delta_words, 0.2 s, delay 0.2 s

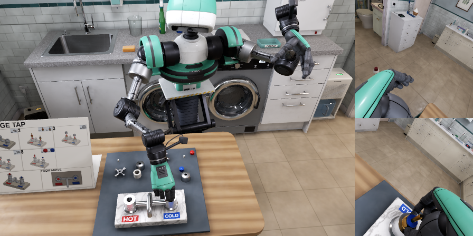R -32 816 571, 8 100 3, 25 1 -97, 10, tips 15 28 124, 15 62 125, 7 44 72, -10 40 64, -21 39 58. L 386 442 829, -50 63 -60, -84 -19 50, 96, tips 15 12 123, 21 -106 124, 4 -106 125, -13 -107 122, -28 -104 102. Base. Camera 923, -1 63 78, 100 1 0

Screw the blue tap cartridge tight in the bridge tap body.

R left 1 away 1 cw 47 close 10t504530489i505473488m500500496r500500496l501501497 L right 0 B500500500
